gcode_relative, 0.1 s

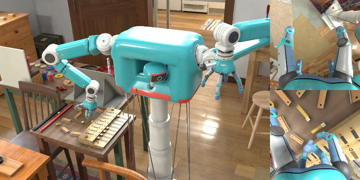R 68 -442 84, 1 -25 -97, -6 97 -25, 67, tips 0 -97 106, 15 0 123, 0 -17 79, -15 0 123. L 270 379 559, 0 0 -100, 1 -100 0, 126, tips 0 73 123, 73 0 123, 0 -73 123, -73 0 123. Base. Camera 1318 573 1162, -76 -41 -50, -45 89 -6

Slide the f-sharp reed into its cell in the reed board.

T1 G91 G1 X-0.2 Y-15.1 Z-10.0 A0.7 B-0.2 C0.7 S66.6
T2 G91 G1 X-0.3 Y0.0 Z0.1
